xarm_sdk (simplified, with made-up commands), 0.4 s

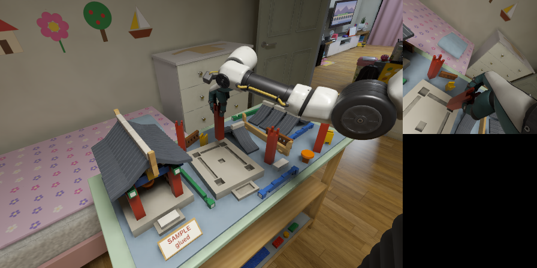R 641 -308 204, 0 -1 -100, 89 -45 0, 22, tips 16 27 124, 24 65 125, 7 65 125, -10 43 56, -22 42 51. Base. Camera 292 262 545, 51 -66 -55, -82 -57 -7
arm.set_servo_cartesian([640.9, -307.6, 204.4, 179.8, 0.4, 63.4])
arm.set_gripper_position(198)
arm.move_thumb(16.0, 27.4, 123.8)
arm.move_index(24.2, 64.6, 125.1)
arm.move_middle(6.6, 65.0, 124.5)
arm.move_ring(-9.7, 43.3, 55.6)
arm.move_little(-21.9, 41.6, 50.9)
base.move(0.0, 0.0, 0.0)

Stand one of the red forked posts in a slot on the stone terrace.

arm.set_servo_cartesian([634.4, -325.7, 172.8, 179.5, 0.5, 61.8])
arm.set_gripper_position(68)
arm.move_thumb(18.2, 47.5, 117.7)
arm.move_index(22.6, 54.0, 122.0)
arm.move_middle(6.0, 55.4, 120.7)
arm.move_ring(-9.8, 43.5, 55.5)
arm.move_little(-21.6, 41.6, 50.8)
base.move(0.0, -0.2, 0.0)
